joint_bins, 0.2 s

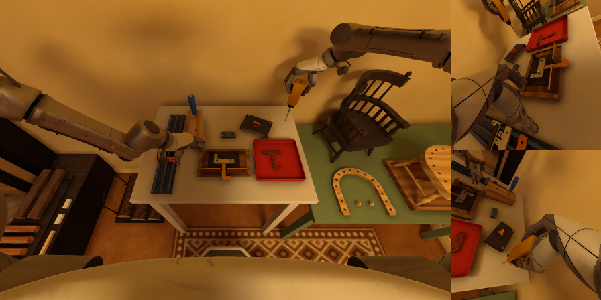R joints 81 63 -87 81 123 -45 -44, 738 -290 223, 4 -2 -100, 43 90 0, 36, tips 14 23 134, 25 75 136, 7 75 135, -11 75 131. L joints 82 58 -128 115 -12 -19 101, 519 140 73, 0 0 -100, -60 80 -1, 95, tips 10 5 134, 25 -106 135, 7 -107 135, -11 -44 72. Torso joints 844. Base. Head 0 55. Camera 130 -1 680, 57 0 -82, 0 -100 0

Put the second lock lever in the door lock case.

128 128 128 128 128 128 128 51 128 128 128 128 128 128 128 128 128 128 128 128 120 138 136 113 116 165 109 234 128 128 128 128 128 128 128 128 128 128 128 128 128 128 128 128 128 128
